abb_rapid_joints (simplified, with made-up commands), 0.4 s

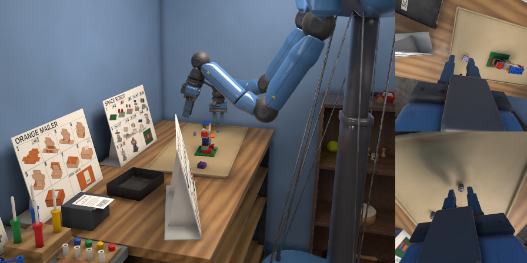R joints 34 27 62 0 -89 55, 503 -507 56, 0 0 -100, -100 -1 0, 28. L joints -13 22 107 0 -114 11, 566 102 267, 25 -6 -97, -4 -100 5, 30. Torso joints 786. Base. Camera 251 1839 706, 15 -95 -28, -99 -16 0
T_ROB_R: MoveAbsJ [34.4,26.7,62.1,-0.2,-88.7,54.9], v10, fine, tool0;
T_ROB_R: g_MoveTo 28.3;
T_ROB_L: MoveAbsJ [-13.1,22.3,107.2,0.1,-114.3,11.4], v10, fine, tool0;
T_ROB_L: g_MoveTo 30.2;
Set_torso [786.4];
Set_base [0.0,0.0,0.0];

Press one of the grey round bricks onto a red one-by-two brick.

T_ROB_R: MoveAbsJ [34.4,27.8,55.2,-0.2,-82.9,55.0], v80, fine, tool0;
T_ROB_L: MoveAbsJ [-13.1,22.3,107.3,0.1,-114.3,11.4], v10, fine, tool0;
Set_base [-0.1,0.0,0.0];
